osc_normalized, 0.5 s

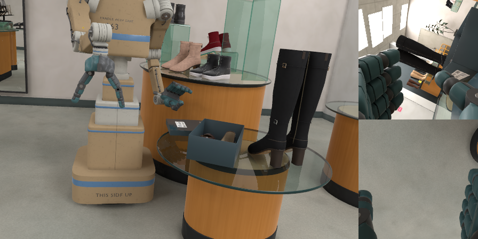R 641 -84 251, 0 0 -100, 0 100 0, 156, tips 0 -96 181, 43 93 184, 14 93 184, -14 93 184, -43 93 184. L 171 370 185, 89 35 29, 38 -21 -90, 57, tips 0 43 180, 43 -40 183, 14 -40 183, -14 -40 183, -43 -40 183. Camera 1951 -28 548, -94 21 -27, 19 98 9

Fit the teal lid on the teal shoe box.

[0.000, 0.000, 0.000, 0.000, 0.000, 0.000, -1.00, 0.000, 0.000, 0.000, 0.000, 0.000, 0.000, 0.000, 0.000, 0.000, 0.000, 0.000, 0.000, 0.000, 0.000, 0.000, -0.475, -0.113, -0.483, 0.336, 0.314, 0.197, 0.27, 0.000, 0.000, 0.000, 0.000, 0.000, 0.000, 0.000, 0.000, 0.000, 0.000, 0.000, 0.000, 0.000, 0.000, 0.000]
